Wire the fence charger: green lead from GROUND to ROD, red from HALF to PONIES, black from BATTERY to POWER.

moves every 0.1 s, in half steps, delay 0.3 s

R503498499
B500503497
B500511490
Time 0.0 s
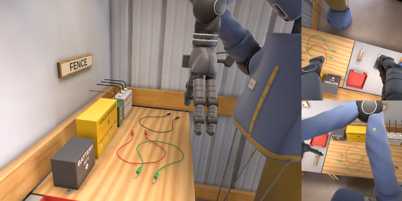C520 R534556376500600500504500400152t500408677i515590678m485590678e532447485

B499523481
B499534471
B499544462
B499553454
B499560448
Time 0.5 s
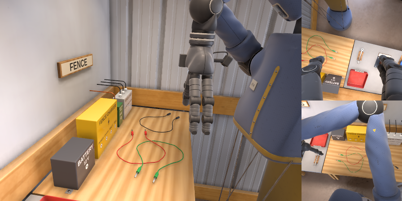C520 R530556375501600500499500400152t500408677i515590678m485590678e535447482

B500566444
B500568442
B500568441
B500568441
B500564445
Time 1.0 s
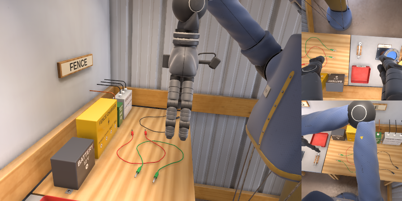C520 R518556368501600500480500402152t500408677i515590678m485590678e542447474

B500558450
B499551456
B499542465
B499532474
B500520483
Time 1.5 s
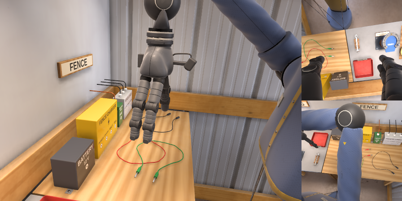C520 R503556364501600500462500408152t500408677i515590678m485590678e547447464

B500509492
hold
hold
hold
hold
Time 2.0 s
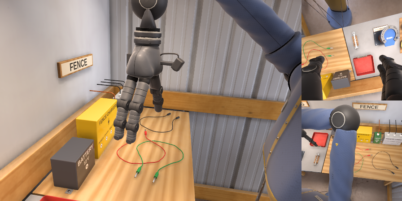C520 R499556363501600500457500410152t500408677i515590678m485590678e549447461

hold
hold
hold
hold
hold
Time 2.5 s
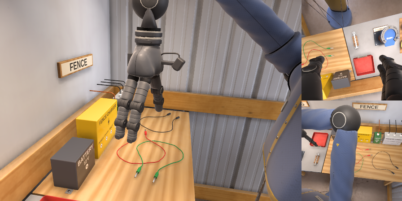C520 R499556363501600500457500410152t500408677i515590678m485590678e549447460

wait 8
R501514513500496500500t500508500i500492500m500492500
R501532530500492500500t500512500i500488500m500488500
R501550549500484500500t500511500i500489500m500489500
R501560559501474503500t500509499i500490499m500490499
R500568568501464503500t500506499i500489499m500489499e499524555
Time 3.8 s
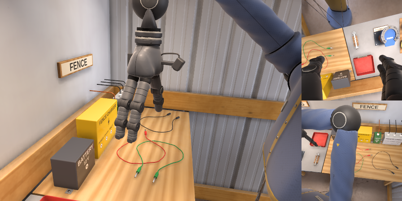C520 R499558365501600500458500409149t500413677i515585679m485585679e548448463

R500572570501456503500t500506500i500489500m500489500e501522556
R499574572499450502500t500506500i500488500m500488500e502524557
R499572569501448503500t500507500i500488500m500488500
R499572569501446503500t500508500i500488500m500488500
R498570567501446503500t500509500i500488500m500488500
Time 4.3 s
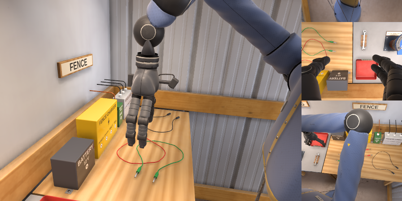C520 R498575382499600500487500401117t500427677i515567678m485567678e548454477

R499568565499444502500t500509500i500488498m500488498
R499566565498444503500t500509500i500488493m500488493e507526551
R499566565498444503500t500509500i500488487m500488487
R498566567498444503500t500509500i500488485m500488485
R499568565499444502500t500510497i500489490m500489490
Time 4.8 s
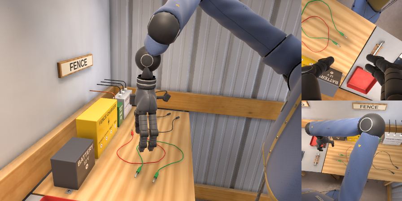C520 R498594400498600498537498407085t500440677i515547677m485547677e549461491

R500572568499444502500t500512490i500490495m500490495e503534541
R498572567499446502500t500512485i500491498m500491498e503532538
R498574567499448502500t500512486e500538539
R498582559499452502500t500510492e492546533
R499590550499456502500t500508496i500498500m500498500e485554526
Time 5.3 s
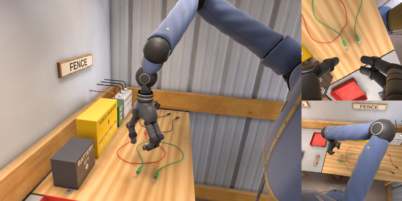C520 R497613419499600494577497437049t500457670i515529661m485529661e550469502

R499592533499464502500t500506499e478564519
R499586519499474502500t500505500e477588530
R500574507502486501500t500504500e478586529
R502556501502494501500t500505499i500498499m500498499e481564514
R499528497t500502500i500500501m500500501e489528502
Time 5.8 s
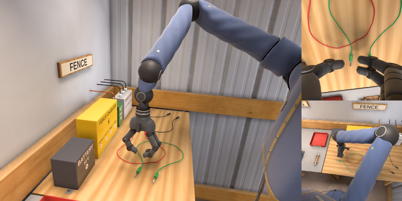C520 R496636432501600492596497471030t500471658i515524660m485524660e546484509

Ri500501500m500501500
R502496497i500501500m500501500
hold
hold
hold
